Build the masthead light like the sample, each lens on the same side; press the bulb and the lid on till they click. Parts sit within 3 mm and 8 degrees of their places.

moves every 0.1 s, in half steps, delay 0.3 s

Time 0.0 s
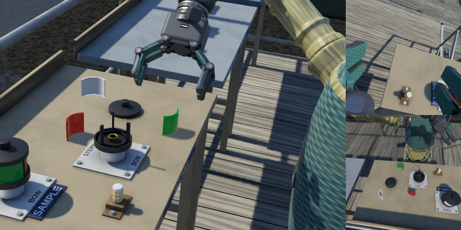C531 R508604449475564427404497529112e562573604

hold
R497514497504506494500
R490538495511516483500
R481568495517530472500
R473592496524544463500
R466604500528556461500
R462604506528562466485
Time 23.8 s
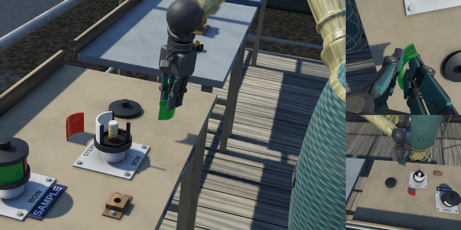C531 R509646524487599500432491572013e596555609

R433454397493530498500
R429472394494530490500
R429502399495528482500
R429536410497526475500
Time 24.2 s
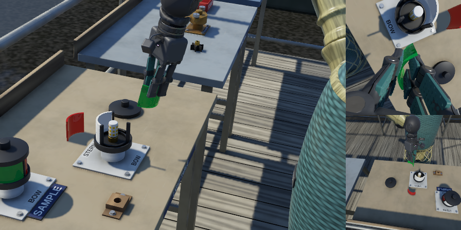C531 R496634503484599501450491586013e585540590

R442556439498520477500
R465562475498512488500
R489546500497506497500
R500520506498502501500
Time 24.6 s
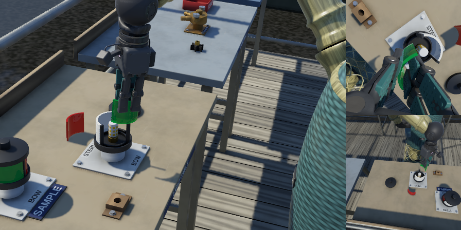C531 R482641487500600501465499594013e561540570

R499504503
hold
hold
R500518504
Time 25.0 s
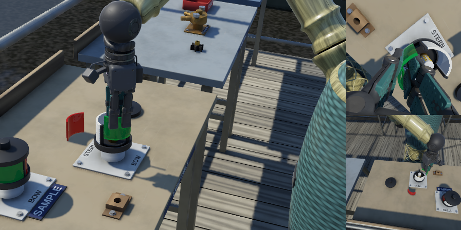C531 R482646487500600500467500594013e557542569

R497536510e490506497
R495534515e492506501
R494520517e497508508
R498510516e499508509
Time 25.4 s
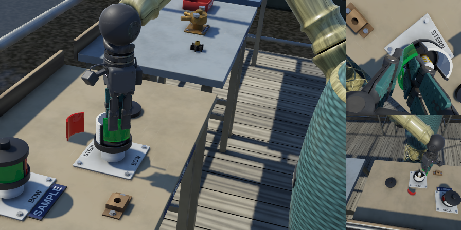C531 R481650488500600500466500594013e556543569

R499510509
R498514501
R499518498
R500512500
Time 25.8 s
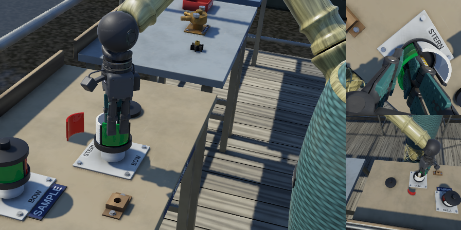C531 R481653492500600500466500594013e555544571

hold
hold
R500502500500500500510
R500502500500500500507
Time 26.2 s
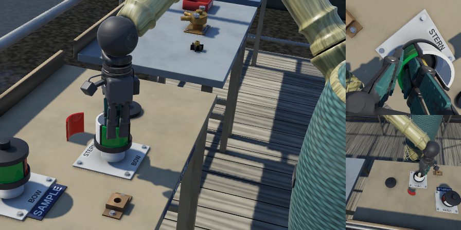C531 R480655492500600500466500594013e554545571

hold
hold
hold
hold
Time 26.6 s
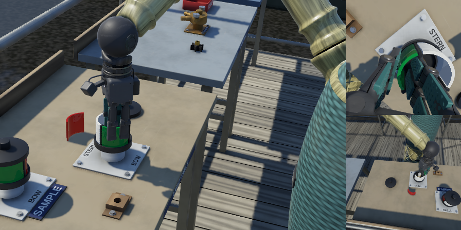C531 R480655492500600500466500594020e554545571

R499484498
R499468498
R502452499
R497446503501498502500
R471450526500490506500
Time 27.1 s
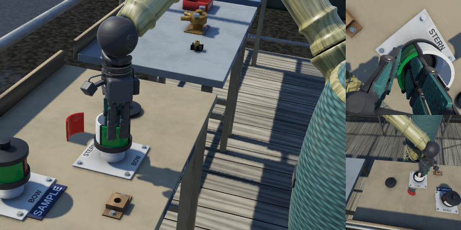C531 R480653492500600500466500594020e556544571

R447460551502480510508
R430474568502470512500
R421486573502464512522
R418504572503460507500
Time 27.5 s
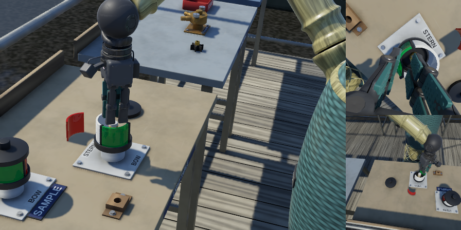C531 R476642495497600500462499592020e559544575

R420522571504458499522
R433548565503460490500
R447564551503468486500
R467562530502478489500
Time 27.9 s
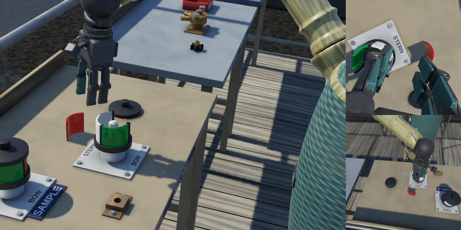C531 R460641510491600499438495578049e555555583

R482546514502488495500
R495524504
R500508500500498500500
hold
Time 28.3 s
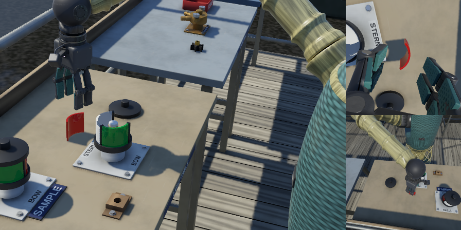C531 R449653520500600500423500563062e546566585

R500500500
R500502500500500500489
R503516501500496500500
R501534502500490500475e494510502
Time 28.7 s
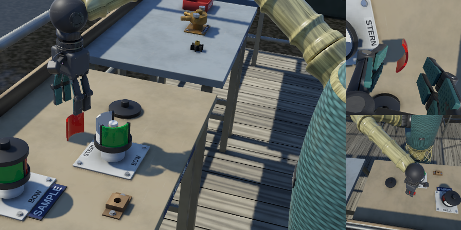C531 R449655521500600500422500562062e546566585

R501548504500490500500
R501548502500494500490
R500536500
R500524500
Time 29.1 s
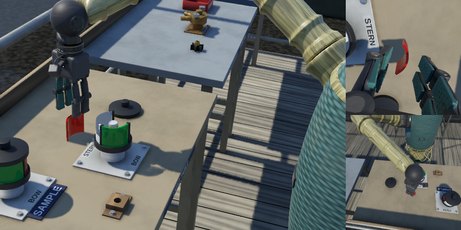C531 R449661521500600500419500558037e544568585

hold
R500504500
hold
R500500500500500500481
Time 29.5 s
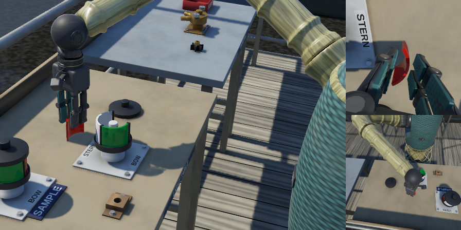C531 R449667521500600500418500557028e543571586

hold
hold
R501498497500500500494
hold
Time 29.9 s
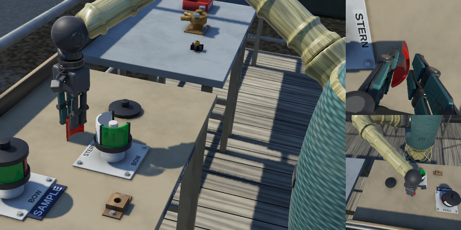C531 R449667521500600500418500557013e543571586

hold
R500500500
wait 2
R504476499501506502500
R512454498501516502500
R535434495500538506500
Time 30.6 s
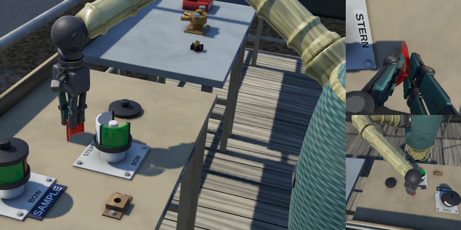C531 R449667521500600500418500557013e543571586

R554428494499560509500
R560432494497572510500
R559442492497576508500
R559452492495576504500
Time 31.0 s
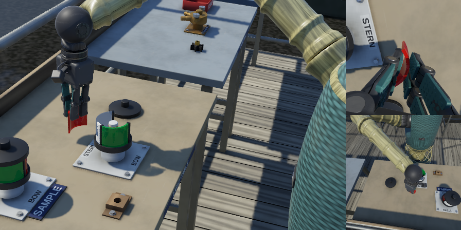C531 R454657521496600500432498573013e552561586

R558456490494576502500e560434479
R560460490494576500500e560434473
R561462487493576498500
R564466484494576496500
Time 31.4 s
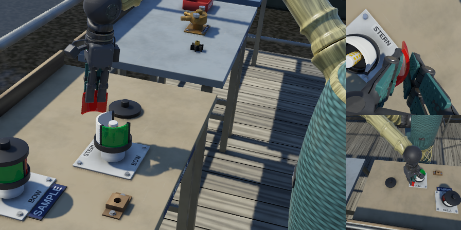C531 R467645519491600500481498598013e566546584

R566474477495576491500
R559500464496576489500
R543526456498570488500e492480462
R516542457498552490500e467502474
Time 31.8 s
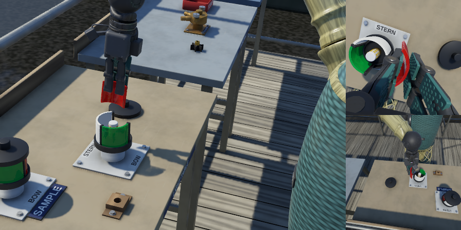C531 R483637516493600500544503590013e579533577

R494544472498534494500e460506475
R490526485499516498500e476502481
R497508493
R500500500
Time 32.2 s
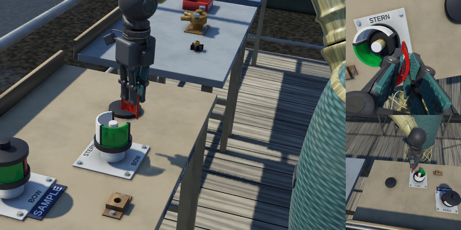C531 R488644508500600500574500567013e574531569

hold
hold
hold
R499516498500502500500
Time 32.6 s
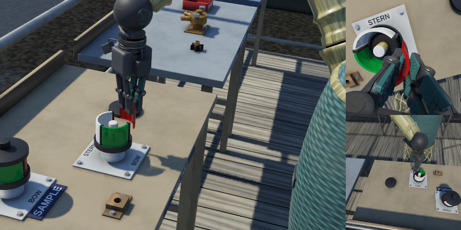C531 R487646507500600500577500564013e573531568

R495534498
R489534494500502500500
R487520488
R489510489
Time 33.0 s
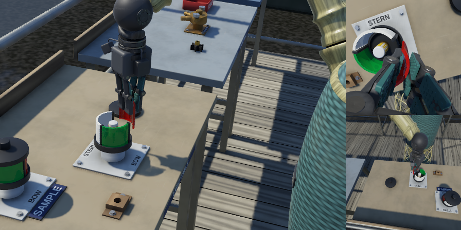C531 R487649507500600500578500563013e571532568

R493508494
R497514499
R500518500
R500512500
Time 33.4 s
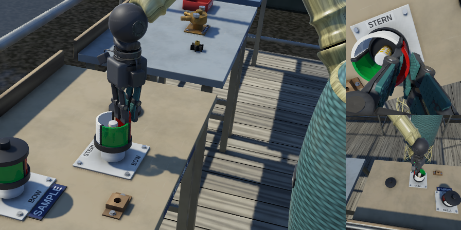C531 R484653505500600500578500563013e567533566

hold
hold
R499502498500500500510
R499502498500500500508
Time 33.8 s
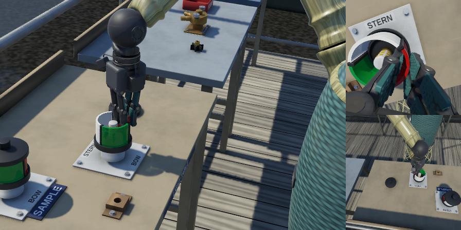C531 R484655505500600500578500563013e566534566

hold
hold
R500498500
hold
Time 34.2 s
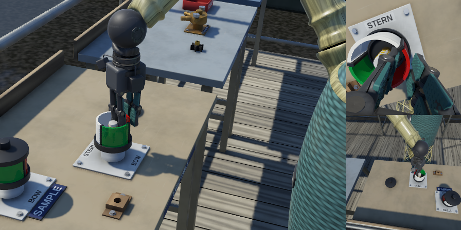C531 R484656505500600500578500563021e566534566

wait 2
R500486500
R500468500
R500452500
R500446506501498502500
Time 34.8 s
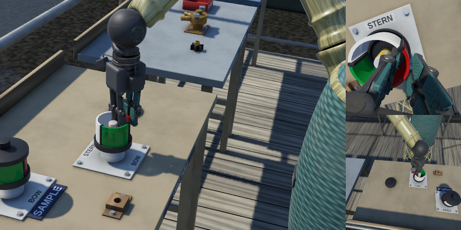C531 R484655505500600500578500563021e566534566

R499456541503488514500
R497472582506476526511
R498490610510464532500
R497508619514456531527
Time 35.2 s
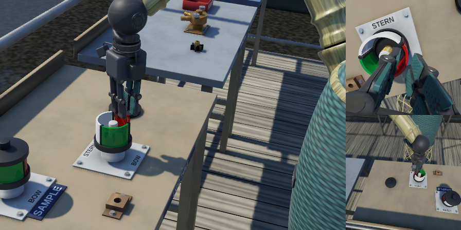C531 R484644509496600501576502565021e574531569

R497522619517450521500
R497528619518450514532
R498538617519456510500
R500546605518462508500
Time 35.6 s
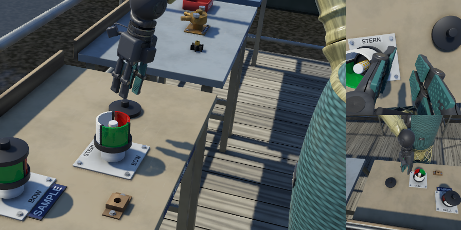C531 R483645533474597504550509586054e590536587

R498544578513474506500
R499538552508486505500
R499522524505494502500
R500506504503498501500
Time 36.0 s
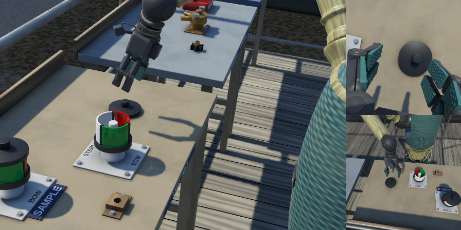C531 R483653555466594506524502597076e597546602

hold
hold
R494526502500500500482
R488550502500500500468e464504490
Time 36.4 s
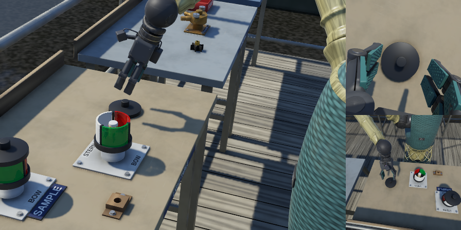C531 R482656558465593507521500598076e597547603

R484558502e458506491
R485548501500500500481e464510495
R492536501e473510497
R496524501e484506498
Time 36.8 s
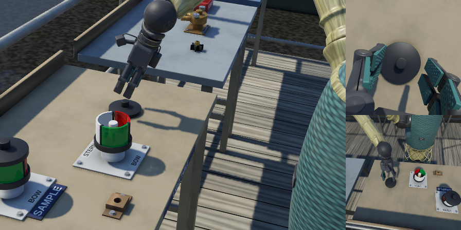C531 R481663559465593507521500598044e591548602

Re493502498
hold
hold
R499500498500500500464
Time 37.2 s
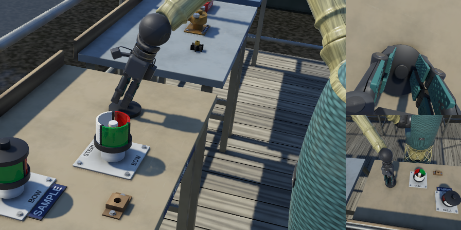C531 R479670559465593507521500598036e587550601

hold
hold
hold
hold
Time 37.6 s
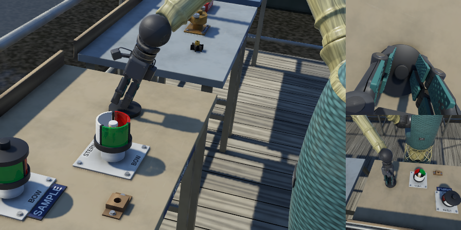C531 R479670559465593507521500598029e587550601

hold
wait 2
R501476497
R500450489500498500500
R500424466500494500500
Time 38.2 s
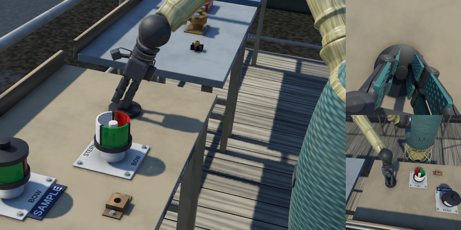C531 R479670559465593507521500598022e587550601

R497410441502490499500
R495408420502488499500
R494416406502486499500
R495428399502484499500
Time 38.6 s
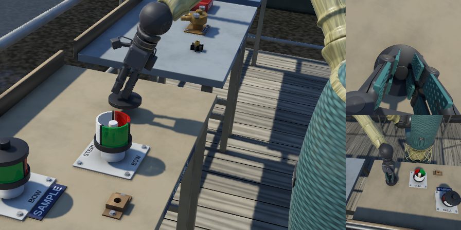C531 R479656552465593506517500599022e592545599

R493436393502482499500
R492448385500484500500
R493460381500484500500
R493482381498484501500
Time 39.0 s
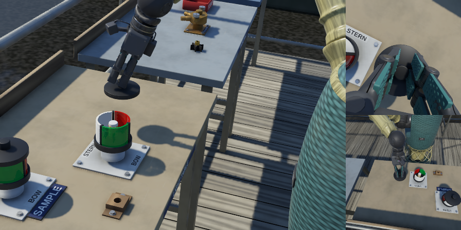C531 R477638528464593504504498600022e590538590

R493504387494486500500
R495524416494490500500
R498532449
R500524477498498501500
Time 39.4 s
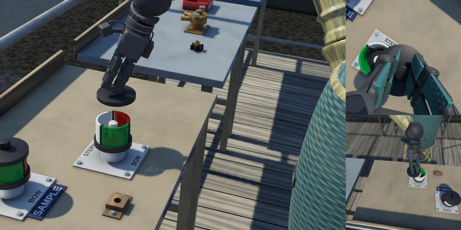C531 R476636504464593499494499600022e580533578

hold
hold
hold
R502510499
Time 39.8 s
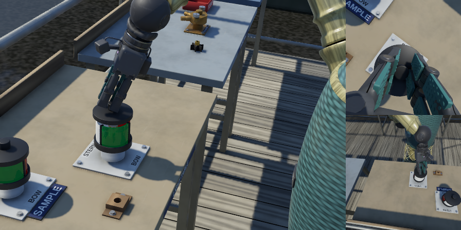C531 R476640499464593497492500600022e576533574

R503522501
R501526502
R500522500
R502520499
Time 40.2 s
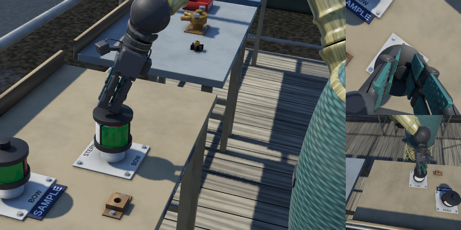C531 R476643499464593497492500600022e575533574

R502520499
R500528500
R500536500
R499536498
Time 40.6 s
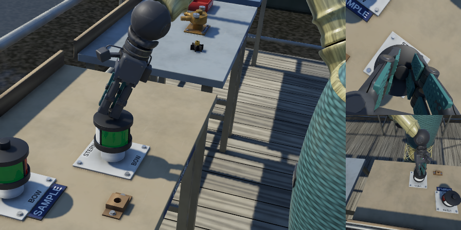C531 R476644499463593497492500600022e574534574

hold
hold
R500516500
R500500500
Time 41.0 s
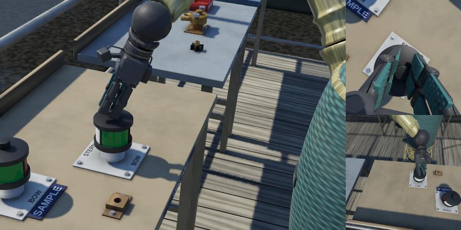C531 R477645499463593498492499600022e574533573

R500496500
hold
R499494498
hold
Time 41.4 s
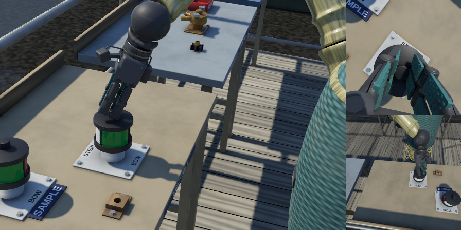C531 R476645499464593498492500600022e574534574

R500494500500500500520
hold
R502498499
hold
hold
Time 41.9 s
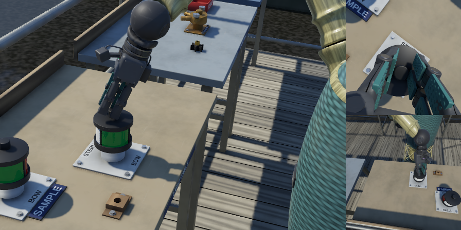C531 R476644499464593498492499600043e574534574

hold
R508482499500500500509
R520460501500500500524
R537434503e556484517
